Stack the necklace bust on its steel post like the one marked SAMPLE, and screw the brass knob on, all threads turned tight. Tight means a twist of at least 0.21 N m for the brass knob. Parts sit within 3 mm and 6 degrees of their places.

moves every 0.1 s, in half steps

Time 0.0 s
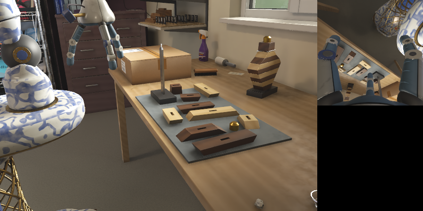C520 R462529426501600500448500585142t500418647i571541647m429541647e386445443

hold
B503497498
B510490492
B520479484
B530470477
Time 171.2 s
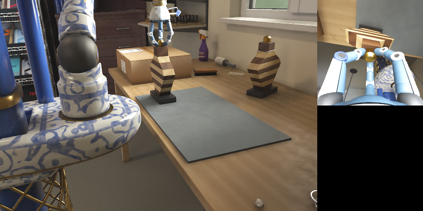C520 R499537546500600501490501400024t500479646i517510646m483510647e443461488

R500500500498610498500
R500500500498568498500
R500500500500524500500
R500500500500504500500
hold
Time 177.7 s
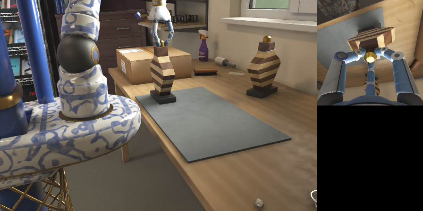C520 R499537546500600500553500585025t500480646i519509646m484513646e456456479

R500500498500612500500e480502512
R500500498500612498500
R500500498498612498500i477493488m515483489
R500500498498612500500
R500500498500610500500
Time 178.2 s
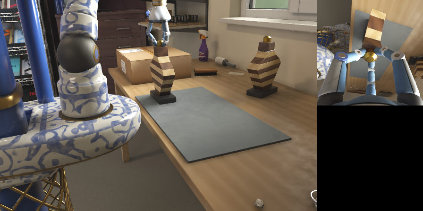C520 R499537546500600500600500499024t500480646i519509646m485513646e452457482

R500502498500610498500i476494488m514482489
R500500498498612498500
R500500498498610500500i476496489m513481490e479510517
R500500498500600500500t501516493i475495488
R500500498500588498500
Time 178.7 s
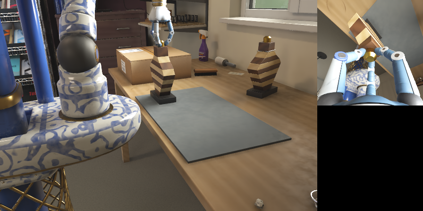C520 R498537546500600500557501417024t500480646i518509646m485512646e447459485

R502500500498574498500
R502500500498564500500
R502500500500556500500t501516492i476496488m512480490
R502500498500546498500
R502500498500528498500
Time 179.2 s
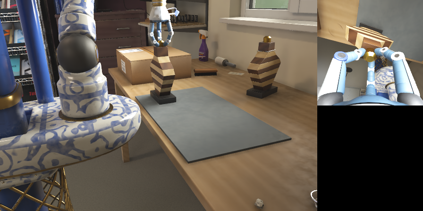C520 R498537546500600500510500400024t500479646i517510646m485512646e445460487

Rt501517492m511479489
hold
R502500500
R502500500500504500500
R502500500500522500500
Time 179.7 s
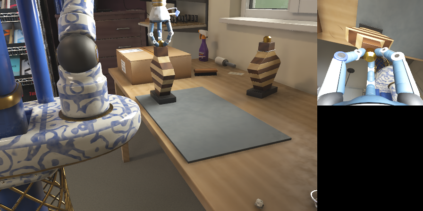C520 R498537546500600500505500400024t500479646i517511646m485512646e444460487

R502500500500540500500t501517493m510478490
R502500500498548500500t501517492
R502500500498546500500
R502500500500532500500
Rt501518492i476498489m507475490
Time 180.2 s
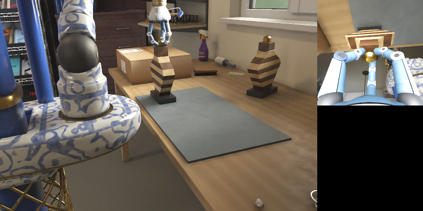C520 R499537546500600500473500404024t500478647i516508645m486515646e443462488

Rt501518491m508474489
Rt501519491i480500491
R498498500500504500500t501519491
R498498500500518500500t501519491i480501491e489506508
R496498501500534498500t501519491
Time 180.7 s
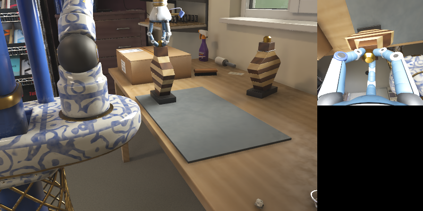C520 R499537545500600500464500407024t500479646i515508645m486515646e442462489

R496498503500542498500t501519491
R496498503500542500500t501519491m510473488
R496498503500526500500t501518491i480502491
Rt501518491i479503491
R496500503500504500500t502518491i479504491
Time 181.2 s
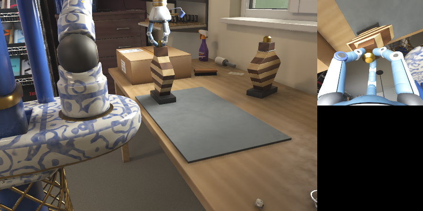C520 R499537545500600500445500417024t500479646i516506645m487517646e440463490

Rt502518491
R496498503t501514494i485499494m509479492
Rt500505498i494501498m503494498
R496496503t500499500i500501500m499500500
R498494502t500499500i500502500m498500500
R498492502t500498500i500502500m496499501
R498482500t500498500i500502499m497500500
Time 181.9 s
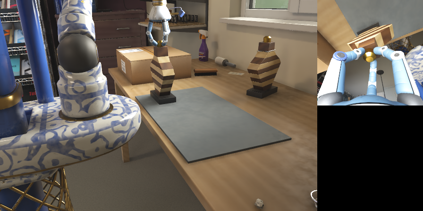C520 R499536546500600500444500417029t500477647i520507646m486519646e440463490

R498470498t500494500i504504499m493501500
R497460496t500489500i510509500m487501500
R496454493t500485500i515511501m483503501
R493450485m486502501
R489448478
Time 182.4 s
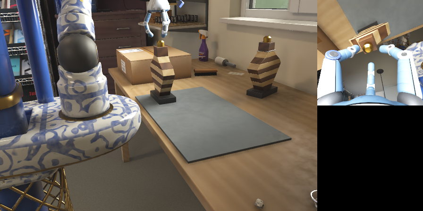C520 R498525544500600500444500417058t500462647i532518646m470521647e440460486

R489454478m496500500
R490466482
R494482491m499499500
hold
R502500500
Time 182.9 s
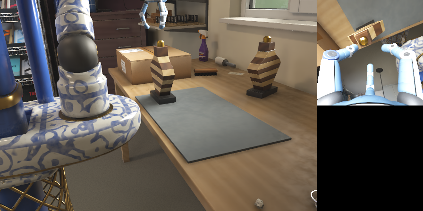C520 R496518540500600500444500417064t500460647i534519646m466520647e439457482

hold
hold
hold
hold
hold
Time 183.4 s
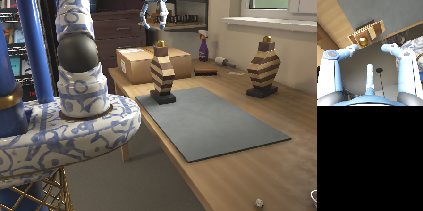C520 R496518540500600500444500417064t500460647i535519646m466520647e439457482

hold
hold
hold
hold
hold
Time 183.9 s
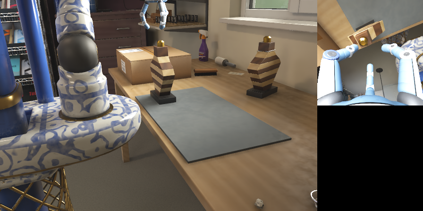C520 R496518540500600500444500417064t500460647i535519646m466520647e439457482

done
